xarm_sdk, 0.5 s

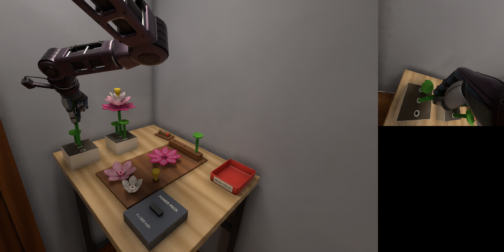R 445 16 159, -6 -9 -99, 94 33 -9, 4, tips 13 28 105, 20 42 106, 5 46 105, -9 36 47, -18 35 43. Base. Camera -127 -368 402, 92 0 -38, 3 -100 7
arm.set_servo_cartesian([444.6, 16.2, 158.8, -174.8, 3.6, 109.6])
arm.set_gripper_position(40)
arm.move_thumb(12.6, 27.7, 104.7)
arm.move_index(20.3, 42.2, 105.5)
arm.move_middle(5.2, 45.9, 105.4)
arm.move_ring(-8.6, 35.9, 47.2)
arm.move_little(-18.4, 34.9, 43.2)
base.move(0.0, 0.0, 0.0)

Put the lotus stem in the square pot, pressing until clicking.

arm.set_servo_cartesian([443.1, 16.5, 144.8, -174.9, 3.8, 109.6])
arm.set_gripper_position(0)
arm.move_thumb(15.3, 45.5, 97.6)
arm.move_index(18.6, 38.5, 104.3)
arm.move_middle(5.2, 40.4, 102.8)
arm.move_ring(-8.7, 36.1, 47.0)
arm.move_little(-18.1, 34.9, 43.2)
base.move(-0.1, -0.1, 0.0)
